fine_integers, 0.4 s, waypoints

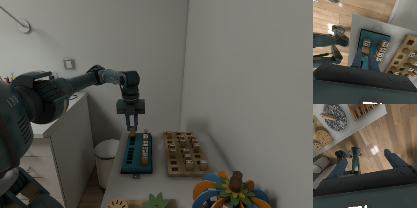R 373 -361 290, 0 0 -100, 0 -100 0, 110. L 320 361 63, 1 -1 -100, 97 26 1, 19. Base. Camera 564 -266 432, -20 91 -36, 97 22 1
37292,-36070,28986,-31412,-2,1,11000,32021,36073,6282,19058,24775,-18,1880,0,0,0

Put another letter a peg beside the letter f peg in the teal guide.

37284,-36072,28991,-31413,-1,-4,11000,31981,36171,5313,19069,24759,-18,993,-2,1,0
